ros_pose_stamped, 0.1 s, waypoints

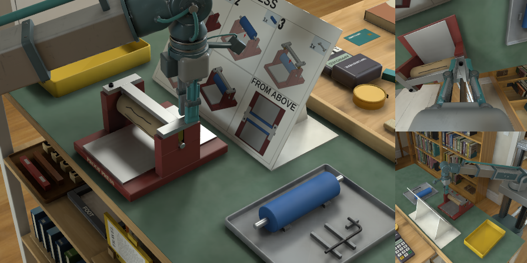R 669 -319 143, 0 0 -100, -25 -97 0, 16. Base. Camera 70 -1090 832, 50 62 -60, 78 -62 0
pose: {position: {x: 0.6694, y: -0.3191, z: 0.1427}, orientation: {x: -0.992, y: 0.125, z: -0.001, w: 0.002}}
gripper: {position: 0.0160}
base: {forward: 0.0000, left: 0.0000, turn_left: 0.000}

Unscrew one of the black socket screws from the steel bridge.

pose: {position: {x: 0.6695, y: -0.3183, z: 0.1418}, orientation: {x: -0.992, y: 0.129, z: -0.001, w: 0.002}}
gripper: {position: 0.0001}
base: {forward: -0.0007, left: 0.0000, turn_left: 0.000}
